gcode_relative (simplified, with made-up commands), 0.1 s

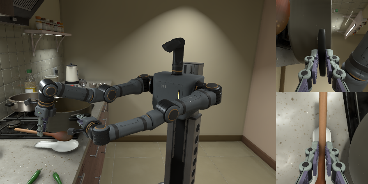R 697 -374 77, 8 -26 -96, -89 -46 5, 11. L 573 -241 135, -30 -95 -5, -2 -5 100, 13. Camera 1138 512 501, -78 -57 -24, -60 80 2

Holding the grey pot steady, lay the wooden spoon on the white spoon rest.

T1 G91 G1 X-0.9 Y1.1 Z-5.4 A-0.1 B0.4 C0.5 S0.3
T2 G91 G1 X0.0 Y0.0 Z0.0 A0.0 B0.0 C0.0 S0.0
